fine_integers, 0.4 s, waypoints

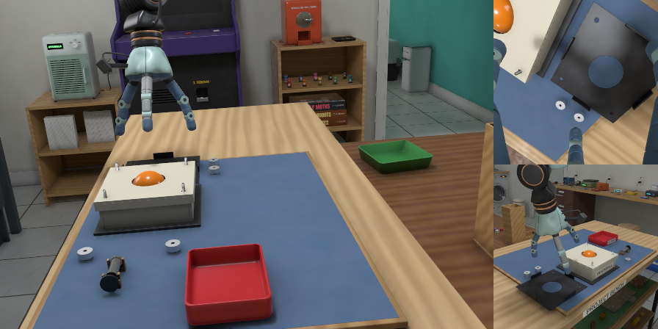R 453 184 117, -1 -31 -95, -1 95 -31, 142, tips 0 -82 147, 71 41 147, -71 41 146. Base. Camera 583 -799 388, 4 94 -35, 100 -7 -6
45329,18376,11698,57,-30936,4898,14210,0,-8181,14698,7135,4111,14657,-7084,4094,14622,0,0,0

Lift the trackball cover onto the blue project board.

45442,10701,11718,58,-31247,2681,14210,0,-8159,14703,7110,4054,14668,-7081,4081,14630,3,21,0
